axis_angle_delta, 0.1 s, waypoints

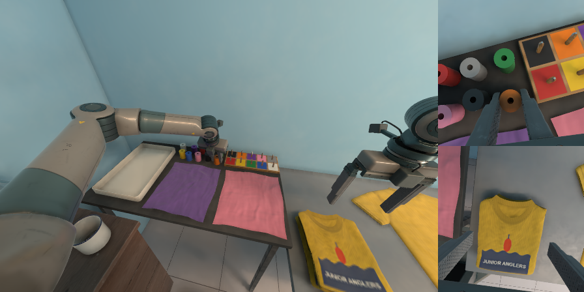R 457 -324 1008, 0 0 -100, 1 -100 0, 128. L 710 143 877, 37 -4 -93, -13 -99 -1, 32. Base. Head 11 36. Camera 142 16 1382, 79 16 -58, 20 -98 0

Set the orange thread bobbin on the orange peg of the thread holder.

right position: 0.0 0.0 0.0; rotation: -0.40 0.09 -0.91 0.6
left position: 0.0 -0.1 2.2; rotation: -0.28 0.90 0.34 0.9; gripper: 2.9
base: -0.1 0.0 0.0
head: 0.4 -0.1
